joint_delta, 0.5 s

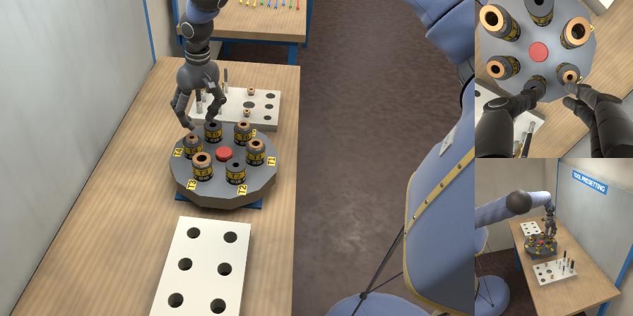R joints 122 28 -118 109 -68 21 123, 739 -101 168, 4 2 -100, 70 71 5, 35, tips 0 -29 176, 15 29 178, -15 28 178. Torso joints 615. Base. Camera 359 629 805, 25 -67 -70, -94 -34 0

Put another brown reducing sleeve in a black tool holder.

R534601450533487496417499t500500500i500499500m500500501 T499 B500500500
